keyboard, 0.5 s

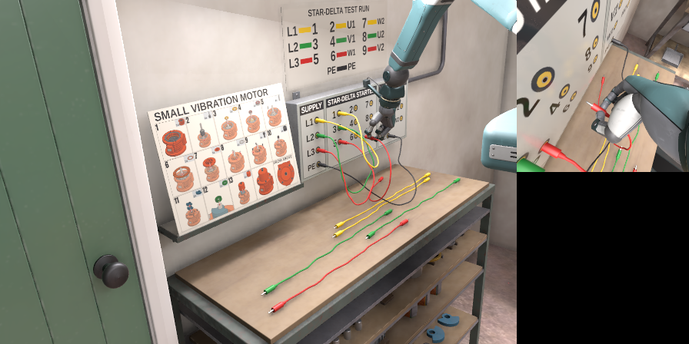R 340 404 1382, -62 78 -7, 63 55 55, 0, tips 19 35 106, 19 55 108, 7 45 63. Camera 1472, -3 33 94, 100 9 0

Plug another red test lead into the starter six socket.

> a7 f2 w8 x1 thumb -2 -7 4 index -2 7 4
